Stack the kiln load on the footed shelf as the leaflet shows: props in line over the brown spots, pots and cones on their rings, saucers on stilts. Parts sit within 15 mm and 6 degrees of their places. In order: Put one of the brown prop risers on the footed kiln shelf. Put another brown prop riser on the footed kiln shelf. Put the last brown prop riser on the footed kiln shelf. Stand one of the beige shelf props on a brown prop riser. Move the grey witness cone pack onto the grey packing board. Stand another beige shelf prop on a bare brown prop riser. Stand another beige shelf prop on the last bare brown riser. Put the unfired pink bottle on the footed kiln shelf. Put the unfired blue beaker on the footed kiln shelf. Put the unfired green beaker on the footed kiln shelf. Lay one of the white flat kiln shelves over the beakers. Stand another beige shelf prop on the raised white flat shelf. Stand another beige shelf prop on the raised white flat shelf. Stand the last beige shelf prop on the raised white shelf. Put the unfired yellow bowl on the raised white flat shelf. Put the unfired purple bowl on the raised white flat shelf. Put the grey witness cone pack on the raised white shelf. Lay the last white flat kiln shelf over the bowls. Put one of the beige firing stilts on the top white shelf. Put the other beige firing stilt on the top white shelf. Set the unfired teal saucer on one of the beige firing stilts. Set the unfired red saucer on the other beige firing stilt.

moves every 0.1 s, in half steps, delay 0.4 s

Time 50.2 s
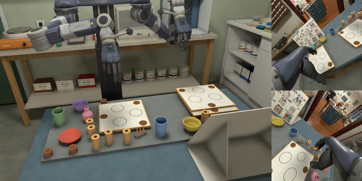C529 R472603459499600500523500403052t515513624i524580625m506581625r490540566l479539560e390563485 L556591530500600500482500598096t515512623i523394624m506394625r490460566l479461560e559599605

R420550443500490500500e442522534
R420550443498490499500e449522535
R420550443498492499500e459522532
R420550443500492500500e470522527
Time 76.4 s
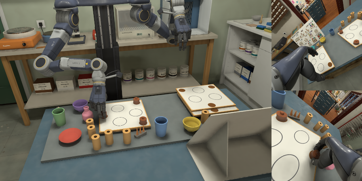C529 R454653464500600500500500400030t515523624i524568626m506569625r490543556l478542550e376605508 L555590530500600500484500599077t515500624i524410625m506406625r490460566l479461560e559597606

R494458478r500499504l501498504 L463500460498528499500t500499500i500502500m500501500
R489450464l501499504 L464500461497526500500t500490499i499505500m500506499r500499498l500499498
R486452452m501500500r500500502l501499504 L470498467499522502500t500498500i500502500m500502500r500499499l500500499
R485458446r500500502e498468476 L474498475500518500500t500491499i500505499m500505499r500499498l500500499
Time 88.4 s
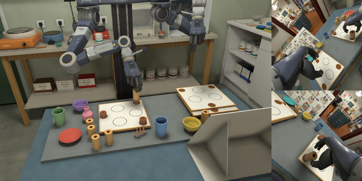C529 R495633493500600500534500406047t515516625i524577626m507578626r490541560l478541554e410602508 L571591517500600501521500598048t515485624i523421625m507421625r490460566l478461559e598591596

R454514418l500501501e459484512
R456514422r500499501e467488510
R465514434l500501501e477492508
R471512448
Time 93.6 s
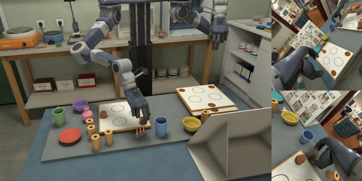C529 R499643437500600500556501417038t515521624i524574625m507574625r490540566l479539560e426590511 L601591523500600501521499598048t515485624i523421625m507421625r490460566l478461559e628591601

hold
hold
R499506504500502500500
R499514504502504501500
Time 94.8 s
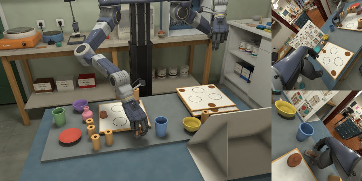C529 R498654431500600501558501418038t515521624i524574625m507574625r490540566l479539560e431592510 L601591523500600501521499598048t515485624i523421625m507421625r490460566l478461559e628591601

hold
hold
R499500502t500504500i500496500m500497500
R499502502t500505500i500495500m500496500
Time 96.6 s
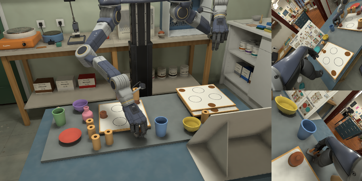C529 R498656431500600500558500419019t515529624i524562625m507563625r490540566l479539559e431594511 L601591523500600501521499598048t515485624i523421625m507421625r490460566l478461559e628591601

R536448539500468500500r500500497l500500498e497480490
R540462543501466498500r500500497l500500498e504488491
R541482546501464498500e510498493
R541498546500464500500r500501498l500501498e514504495
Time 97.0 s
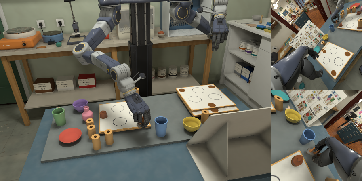C529 R501644435499600500567500425017t515530624i524562625m506563625r490540562l479540556e429590510 L601591523500600501521499598048t515485624i523421625m507421625r490460566l478461559e628591601

R541516546500464500500e518510496
R541528546501464498500e522516497
R541534546501464498500r499501499l500501499e527518498
R541536546500464500500
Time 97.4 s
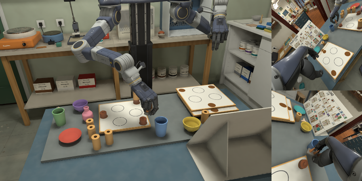C529 R510636444500600500583500445017t515530624i524562625m506563625r490540559l479540553e429587508 L601591523500600501521499598048t515485624i523421625m507421625r490460566l478461559e628591601

R541538546500464500500
R539536544500464500500r500501499
R539534544501464498500
R537532540501468498500
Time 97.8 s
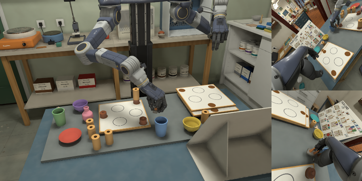C529 R519642454500600500595500470017t515530624i524562625m506563625r490541557l479541552e433590508 L601591523500600501521499598048t515485624i523421625m507421625r490460566l478461559e628591601

R529528534498474499500
R522522527498478499500
R516514519500484500500
R509508514500490500500
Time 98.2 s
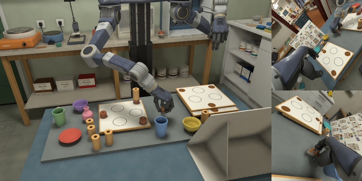C529 R528650463500600500600500497017t515530624i524562625m506563625r490542556l478542551e441594507 L601591523500600501521499598048t515485624i523421625m507421625r490460566l478461559e628591601

hold
R499500504
hold
hold
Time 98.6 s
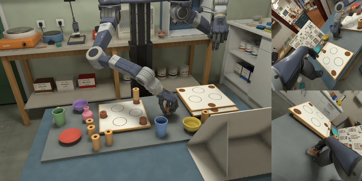C529 R534655469500600500599500515017t515530624i524562625m506563625r490542556l478542551e446596507 L601591523500600501521499598048t515485624i523421625m507421625r490460566l478461559e628591601

R497502500500502500500
R497506498
R497510498500504500500
R497512500500504500500e501498498
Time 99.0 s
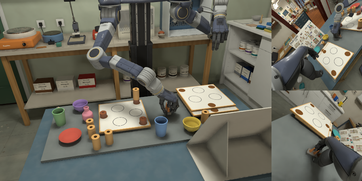C529 R535656470500600500599500516017t515530624i524562625m506563625r490542556l478542551e447596507 L601591523500600501521499598048t515485624i523421625m507421625r490460566l478461559e628591601

R497512500
R497508500
hold
hold
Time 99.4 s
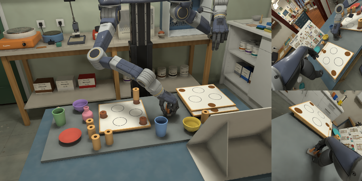C529 R535658470500600500599500514017t515530624i524562625m506563625r490542556l478542551e447597507 L601591523500600501521499598048t515485624i523421625m507421625r490460566l478461559e628591601

Rt500506498i500496499m500497499
R497500500t501500500i500499500m500499500
Rt500499500i500502500m500502500
Rt500498500i500503500m500503500
Rt500496500i500504500m500504500
R496498502t500492500i500509500m500508500r500499502l500499501
R498492503t500484500i500516500m500513500r500497503l500500503
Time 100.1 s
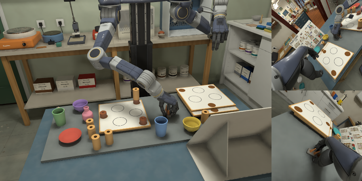C529 R535659469500600500599500514019t515529624i524562626m506564625r490542556l478542551e447596507 L601591523500600501521500598048t515485624i523421625m507421625r490460566l478461559e628591601

R499484502t500487500r500499506l500499504
R497472500500502500500t500493500i500506500r500499504
R496462499t500499500r500500503l501497504
R488450496500504500500t500501500r500500502l501498503
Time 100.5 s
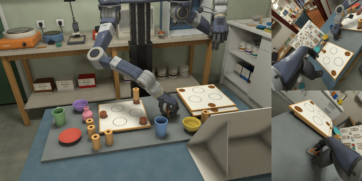C529 R534659469500600500599500514032t515523624i524570626m506571625r490541557l478541552e447596507 L601591523500600501521499598048t515485624i523421625m507421625r490460566l478461559e628591601

R478440489500508500500r500500502l501499503
R466442479500514500500r500500502e468474493
R453450472500518500500r500500502
R440462463501524498500r500500502l500500501
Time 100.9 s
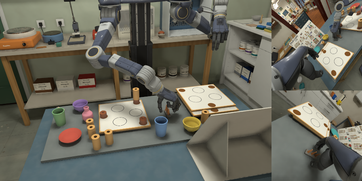C529 R534652469500600500599500513050t515514624i524579626m506579625r490540562l478539557e446595506 L601591523500600501521499598048t515485624i523421625m507421625r490460566l478461559e628591601

R429476455501528498500
R420490450500532500500e458494516
R415498447500534500500e460494517
R413502445500536500500e464498518
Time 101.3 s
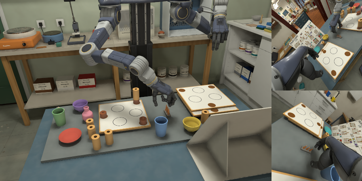C529 R526641463500600500600500501050t515514624i524579626m506579625r490540565l479539559e438590505 L601591523500600501521499598048t515485624i523421625m507421625r490460566l478461559e628591601

R412504444499536502500e470500517
R412504444499536502500e474498515
R413504445500536500500e477494510
R413504445500536500500
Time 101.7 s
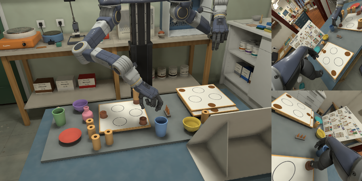C529 R508639452501600500597500476050t515514624i524579626m506579625r490540566l479539560e429589509 L601591523500600501521499598048t515485624i523421625m507421625r490460566l478461559e628591601

R415502444500536500500
R418502446499534502500
R424504451499530502500
R436504459500526500500e497488498
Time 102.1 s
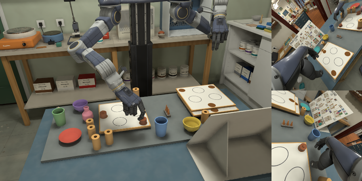C529 R489640439500600501587500450050t515514624i524579626m506579625r490540566l479539560e422589513 L601591523500600501521499598048t515485624i523421625m507421625r490460566l478461559e628591601

R448500469500522500500
R464498478499516502500
R477500488499510502500
hold
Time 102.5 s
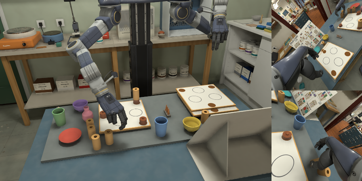C529 R472641427500600501572500430050t515514624i524579626m506579625r490540566l479539560e420588514 L601591523500600501521499598048t515485624i523421625m507421625r490460566l478461559e628591601

R497498500
hold
hold
hold
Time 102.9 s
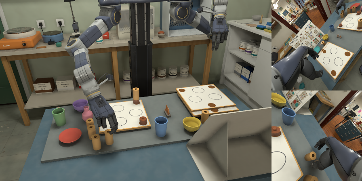C529 R465641422500600501564501423050t515514624i524579626m506579625r490540566l479539560e420586513 L601591523500600501521499598048t515485624i523421625m507421625r490460566l478461559e628591601

hold
hold
R502500504
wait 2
R499498502
hold
L500500503
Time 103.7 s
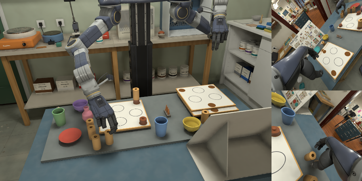C529 R465641422500600500564501423050t515514624i524579626m506579625r490540566l479539560e420586513 L601591523500600501521499598048t515485624i523421625m507421625r490460566l478461559e628591601

L501508506
L503520512500498500500e489508522
L506532519501498498500e484508538
L505542524501498498500e475516546
L501550528e465524554
L497554530e456526562
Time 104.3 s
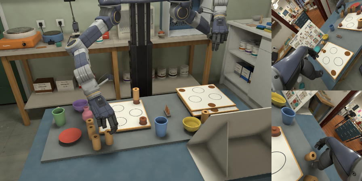C529 R465641422500600500564501423050t515514624i524579626m506579625r490540566l479539560e420586513 L601592523500600501521499598048t515485624i523421625m507421625r490460566l478461559e627591602

L492556531497498500500e443528563
L483552530493498502500e435530561
L475544524489500502500e429530555
L470536517487502500500e428528546
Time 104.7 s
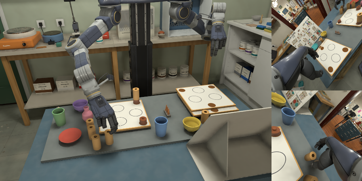C529 R465641422500600500564501423050t515514624i524579626m506579625r490540566l479539560e420586513 L602602529500600501519499598048t515485624i523421625m507421625r490460566l478461559e622595613

L470526510487500500500e431526536
L470514503484500501500e435524527
L473506500483500500500
L478500496486500499500
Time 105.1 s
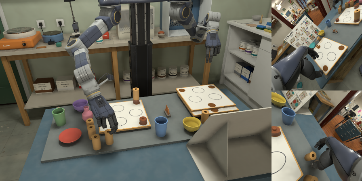C529 R465641422500600500564501423050t515514624i524579626m506579625r490540566l479539560e420586513 L598613534499600495519505598048t515485624i523421625m507421625r490460566l478461559e607602626

L485498496488500499500
L491498498493500500500
hold
L499498502
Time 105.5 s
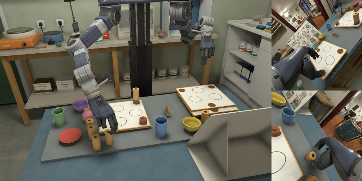C529 R465641422500600500564501423050t515514624i524579626m506579625r490540566l479539560e420586513 L592616533500599484519516597048t515485624i523421625m507421625r490460566l478461559e592607633

hold
hold
hold
hold
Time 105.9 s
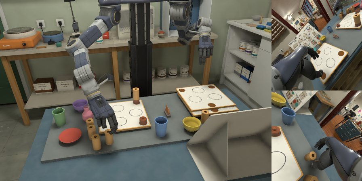C529 R465641422500600500564501423050t515514624i524579626m506579625r490540566l479539560e420586513 L590616532500598480519520596048t515485624i523421625m507421625r490460566l478461559e587608634

hold
L503502502
hold
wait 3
L499500502499500502500
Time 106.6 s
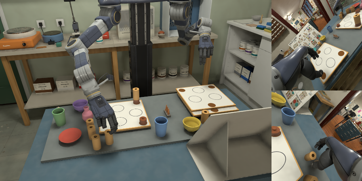C529 R465641422500600500564501423050t515514624i524579626m506579625r490540566l479539560e420586513 L590616532500598480519520596048t515485624i523421625m507421625r490460566l478461559e587608634

L496504499499498504500
L492508497500496507500e486512492
L490512497502494511500e482516491
L486514495501494516500e482514491
L483518492500492517500e477514490
L480520487500492517500e474518488
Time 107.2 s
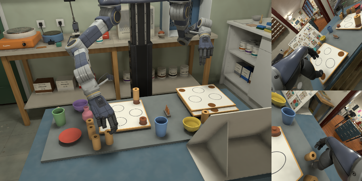C529 R465641422500600500564501423050t515514624i524579626m506579625r490540566l479539560e420586513 L589617532498598479518521596048t515485624i523421625m507421625r490460566l478461559e586609634

L475520484500492520500e472520484
L472520481499490524500e470522480
L468518476500490527500e467524478
L463516470498490526500e466524472
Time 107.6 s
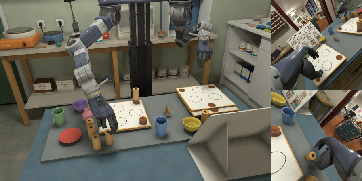C529 R465641422500600500564501423050t515514624i524579626m506579625r490540566l479539560e420586513 L586620530488597479510522597048t515485624i523421625m507421625r490460566l478461559e582612632

L459514464498490526500e466524469
L456510462498492526500e465526464
L454504455496492525500e467526458
L451500449496494525500e468526453
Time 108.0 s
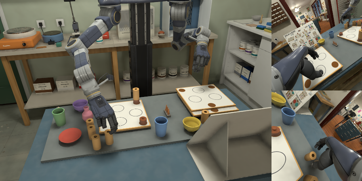C529 R465641422500600500564501423050t515514624i524579626m506579625r490540566l479539560e420586513 L578625524471593478499523597048t515485624i523421625m507421625r490460566l478461559e575616628

L451494446495496524500e471524448
L451486441494496521500e476522445
L452480437493496520500e481520441
L453474435491498516500e487518438
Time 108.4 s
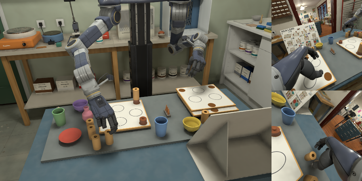C529 R465641422500600500564501423050t515514624i524579626m506579625r490540566l479539560e420586513 L568626514455586474488523596048t515485624i523421625m507421625r490460566l478461559e567622621

L455470436492500511500e493516435
L458464436491500508500e500512433
L462462437491500506500
L465462439492502501500
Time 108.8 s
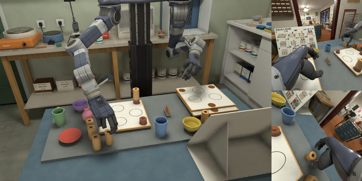C529 R465641422500600500564501423050t515514624i524579626m506579625r490540566l479539560e420586513 L556623500443576469482525595048t515485624i523421625m507421625r490460566l478461559e562627608

L467464443491502498500e522504434
L474466448492500494500e530500440
L484470451493500490500e536496442
L484476455492500487500e541492446
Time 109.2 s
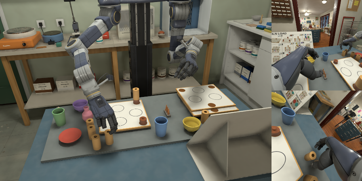C529 R465641422500600500564501423050t515514624i524579626m506579625r490540566l479539560e420586513 L547615485439571465481530593049t515485624i523421625m507421625r490460566l478461559e562630594

L490484460492498484500e544490451
L496490465493498482500e548486456
L501496468496498482500e550482460
L507504470497498480500e552480464
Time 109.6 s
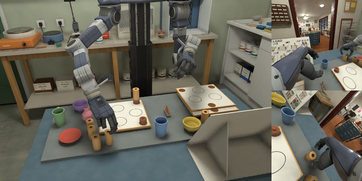C529 R465641422500600500564500423050t515514624i524579626m506579625r490540566l479539560e420586513 L542608473443573462484536592049t515485624i523421625m507421625r490460566l478461559e568629580

L514510475497498478500e553480469
L518516479498496479500e551478475
L522520481500496480500e549476481
L525524486501496478500e546476485
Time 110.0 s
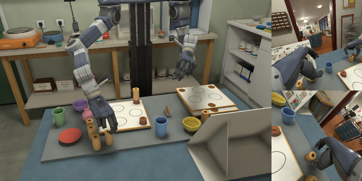C529 R465641422500600500564500423050t515514624i524579626m506579625r490540566l479539560e420586513 L542607464454578458488541590049t515485624i523421625m507421625r490460566l478461559e579627570

L527526490501496478500e544478488
L529524492500496480500e542478491
L529524494500496483500e538478493
L528524496501496486500e532480497
